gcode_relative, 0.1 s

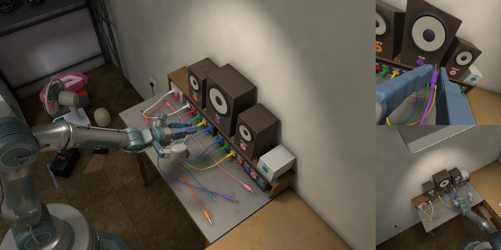R 659 161 255, 95 15 -29, 19 -97 13, 12. Base. Camera 456 -517 1167, 16 60 -78, 95 -30 -3

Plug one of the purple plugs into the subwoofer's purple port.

G91 G1 X11.6 Y15.4 Z-20.3 A-0.3 B1.1 C0.6 S0.0
